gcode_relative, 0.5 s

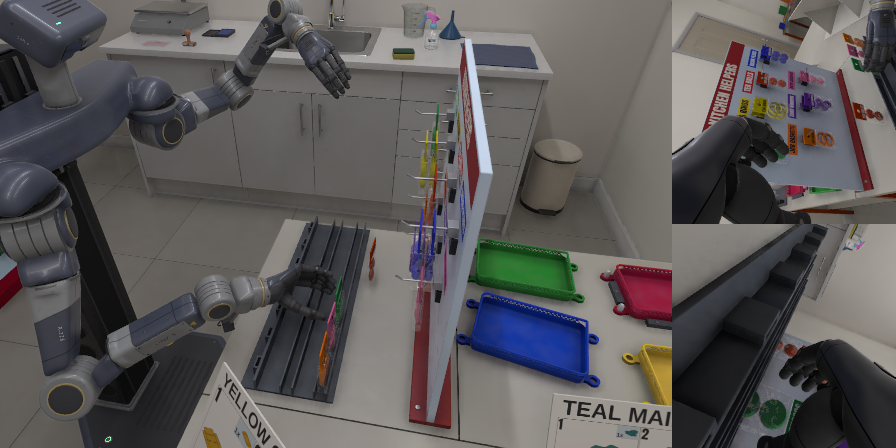R 552 -61 64, 93 0 -37, 0 100 0, 64, tips 14 7 125, 21 86 126, 4 86 125, -13 86 121, -28 88 109. L 501 341 382, 60 0 -80, -30 93 -22, 64, tips 15 -7 125, 21 -86 126, 4 -86 125, -12 -86 122, -27 -89 109. Base. Camera 705 -726 788, -15 78 -60, 98 18 0

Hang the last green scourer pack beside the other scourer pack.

T1 G91 G1 X19.6 Y-0.4 Z-7.3 A0.4 B-0.1 C-0.5 S63.3
T2 G91 G1 X0.0 Y0.0 Z0.0 A0.0 B0.0 C0.0 S63.2
